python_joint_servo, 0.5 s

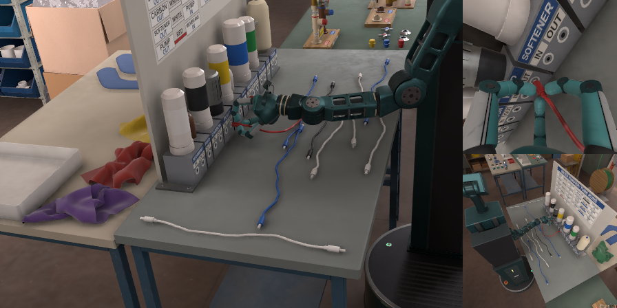R joints 70 18 72 67 22 112, 220 -607 42, 0 -85 -53, 0 53 -85, 18, tips 0 -16 135, 16 9 136, -16 9 135. Torso joints 661. Base. Camera 1656 18 850, -79 -36 -50, -35 93 -12
arm.servo_j([1.215, 0.309, 1.256, 1.162, 0.379, 1.954])
arm.gripper.move(0.018)
arm.move_thumb(0.000, -0.016, 0.135)
arm.move_index(0.016, 0.009, 0.136)
arm.move_middle(-0.016, 0.009, 0.135)
torso.move(0.661)
base.move(0.000, 0.000, 0.000)

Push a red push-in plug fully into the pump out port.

arm.servo_j([1.212, 0.290, 1.253, 1.034, 0.401, 2.079])
arm.move_thumb(0.000, -0.016, 0.137)
arm.move_index(0.014, 0.008, 0.136)
arm.move_middle(-0.014, 0.008, 0.136)
